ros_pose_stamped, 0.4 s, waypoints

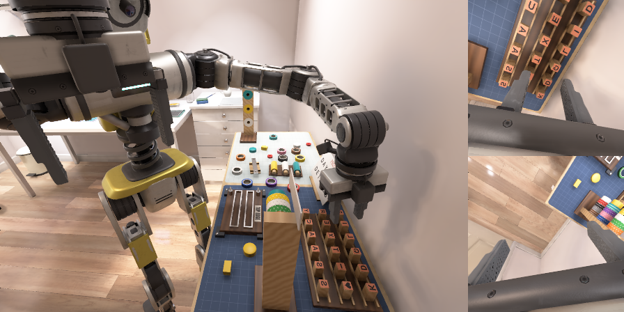R 387 -115 410, 0 0 -100, 0 100 0, 110. L 528 252 159, 6 9 -99, 54 84 11, 44. Base. Camera 650 -143 526, -69 52 -51, 63 78 -5
right_pose: {position: {x: 0.3870, y: -0.1154, z: 0.4101}, orientation: {x: 0.000, y: -1.000, z: 0.000, w: 0.000}}
right_gripper: {position: 0.1100}
left_pose: {position: {x: 0.5283, y: 0.2522, z: 0.1590}, orientation: {x: 0.281, y: 0.958, z: 0.051, w: 0.014}}
left_gripper: {position: 0.0440}
base: {forward: 0.0000, left: 0.0000, turn_left: 0.000}

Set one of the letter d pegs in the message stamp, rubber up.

right_pose: {position: {x: 0.3869, y: -0.1153, z: 0.4102}, orientation: {x: 0.000, y: -1.000, z: 0.000, w: 0.001}}
left_pose: {position: {x: 0.5901, y: 0.2451, z: 0.0840}, orientation: {x: 0.386, y: 0.919, z: 0.071, w: 0.029}}
left_gripper: {position: 0.0351}
base: {forward: -0.0001, left: -0.0001, turn_left: 0.000}
